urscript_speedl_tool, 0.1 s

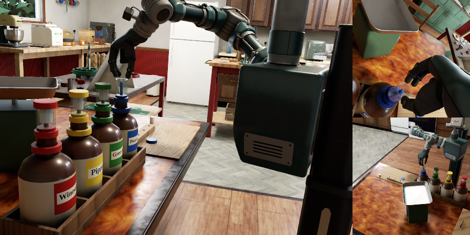R -154 133 988, 0 100 0, -85 0 52, 26, tips 15 26 124, 24 66 125, 6 68 125, -10 41 66, -21 39 60. Base. Camera 1202, 2 25 97, 100 -7 0

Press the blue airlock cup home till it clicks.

speedl(in_tool([0.000, 0.000, 0.000, 0.00, 0.00, 0.00]), a=5)
rq_move(196)
set_thumb([0.000, 0.000, 0.000])
set_index([0.004, -0.011, 0.000])
set_middle([0.000, 0.000, 0.000])
set_ring([0.000, -0.001, -0.011])
set_little([-0.005, 0.012, 0.003])
set_base([0.000, 0.000, 0.00])
